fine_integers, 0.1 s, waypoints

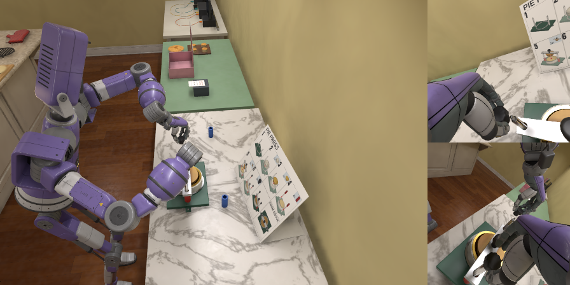R 494 -108 1053, 0 0 -100, -16 99 0, 48, tips 15 15 124, 21 79 126, 4 79 125, -13 79 122. L 488 106 1055, 0 0 -100, -81 -58 0, 28, tips 15 -26 124, 21 -68 125, 4 -69 125, -12 -63 122. Base. Camera 534 -916 1920, 8 75 -66, 99 -11 -1
49355,-10763,105338,2558,-31306,-51,4817,1519,1544,12422,2068,7853,12577,386,7871,12533,-1277,7923,12165,48760,10645,105452,-27921,14382,22,2809,1535,-2576,12410,2105,-6825,12537,447,-6945,12521,-1240,-6271,12154,0,0,0

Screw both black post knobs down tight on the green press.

49355,-10763,104738,2552,-31299,-50,4642,1512,1748,12419,2070,7742,12575,385,7851,12533,-1277,7723,12165,49136,10403,105052,-27917,14389,30,1390,1652,-3891,12103,2102,-5987,12328,425,-6422,12331,-1241,-6267,12156,58,-35,0
